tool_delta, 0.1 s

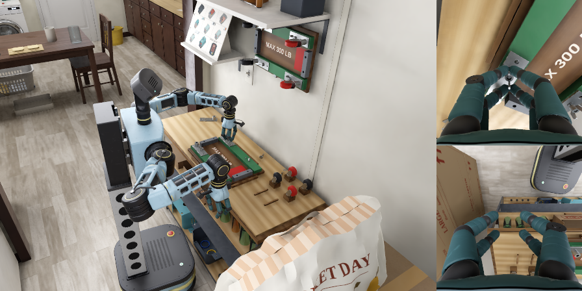R 7 967 963, 1 100 0, -51 0 86, 33, tips 19 -25 131, 19 25 131, -19 25 131, -19 -25 131. L 68 1049 1606, 1 100 0, -51 0 -86, 0, tips 18 7 131, 19 -8 131, -19 -7 130, -19 8 131. Base. Camera 1129, 0 57 82, 100 -1 0

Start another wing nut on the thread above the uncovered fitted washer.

R500500500500500500500t500499500i500500500m500500500r500500500 L500500500500500548500t500494498i500512495m500508496r500491496
